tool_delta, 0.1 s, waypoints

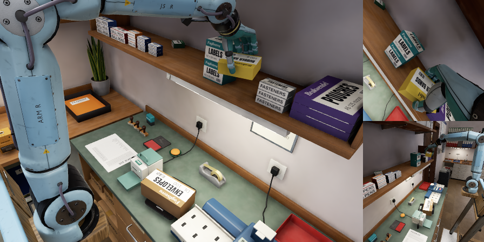R 180 252 727, 29 95 5, 48 -19 86, 71, tips 16 6 125, 21 95 127, 4 91 125, -12 91 121, -28 91 109. Camera 1837, 2 54 84, 100 -4 0

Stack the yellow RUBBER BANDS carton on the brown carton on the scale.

R548434538501500505486t499512500i500499500m500493499r500498500l500500500
